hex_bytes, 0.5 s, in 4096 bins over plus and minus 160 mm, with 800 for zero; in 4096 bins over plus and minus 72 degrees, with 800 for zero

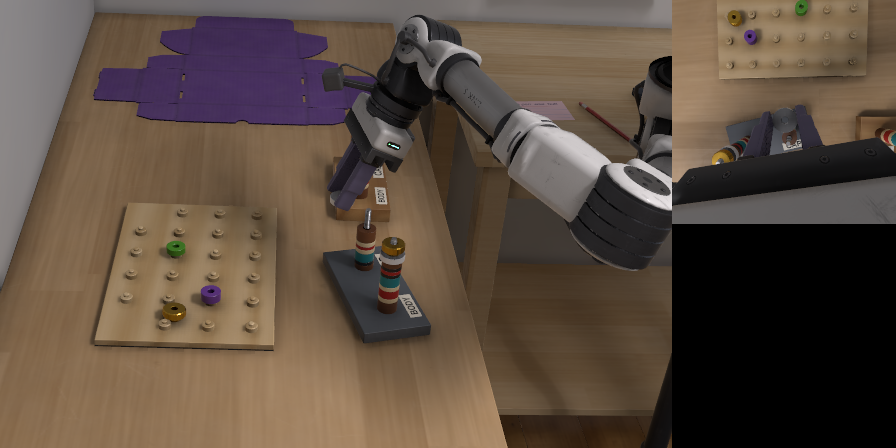R 52 730 1266, -42 90 -9, -23 -1 97, 31. Base. Camera 866, 3 52 85, 100 -6 0

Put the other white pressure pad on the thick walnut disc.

7B57CB7E28297F27B8C55800800800
